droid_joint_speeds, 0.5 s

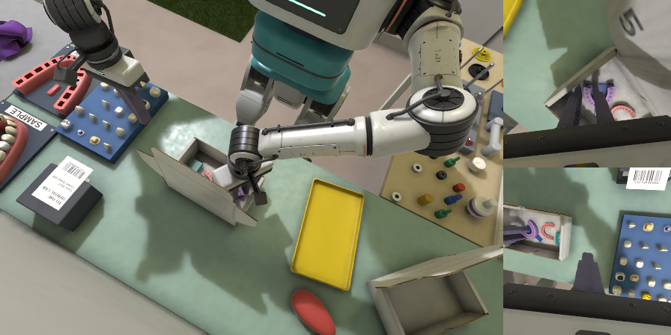R joints 103 51 -98 98 -74 83 -134, 479 -217 970, 1 20 -98, -2 -98 -20, 0. L joints 101 14 -118 85 104 -66 125, 480 53 839, -1 0 -100, 86 -51 0, 23. Torso joints 342. Camera 705 143 1541, -39 -13 -91, -49 87 9

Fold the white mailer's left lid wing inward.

[-0.01, -0.11, -0.04, 0.12, -0.14, -0.08, 0.21, 0.80, 0.12, 0.14, 0.06, 0.17, 0.01, 0.04, -0.22, 0.80, -0.003]
